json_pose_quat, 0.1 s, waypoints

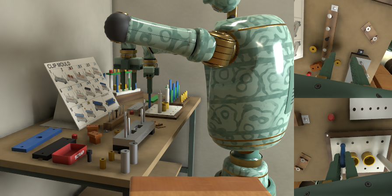R 477 -67 936, 0 0 -100, 35 -94 0, 11. L 461 157 990, 1 0 -100, -99 -17 -1, 34. Base. Camera -177 1209 1198, 45 -87 -20, -88 -47 1
{"right": {"position": [0.477, -0.067, 0.936], "rotation": [0.002, 0.984, 0.176, -0.002], "gripper": 0.011}, "left": {"position": [0.461, 0.157, 0.990], "rotation": [0.001, -0.764, 0.645, -0.003], "gripper": 0.034}, "base": [0.000, 0.000, 0.000]}

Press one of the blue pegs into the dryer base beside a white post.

{"right": {"position": [0.474, -0.052, 0.931], "rotation": [-0.001, 0.985, 0.172, 0.000], "gripper": 0.000}, "left": {"position": [0.461, 0.156, 0.991]}}
